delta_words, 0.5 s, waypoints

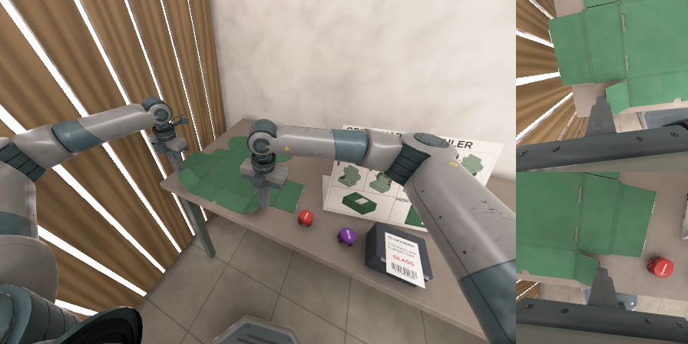R 22 479 364, 4 100 -2, 90 -4 -43, 0. L -320 478 527, -3 100 2, 90 4 -43, 0. Base. Head 13 42. Camera 529, 0 67 74, 100 0 0

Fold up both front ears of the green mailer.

R left 71 up 23 away 34 tipaway 3 tipleft 6 open 1 L right 69 up 22 near 32 tipnear 3 tipright 6 B500500500
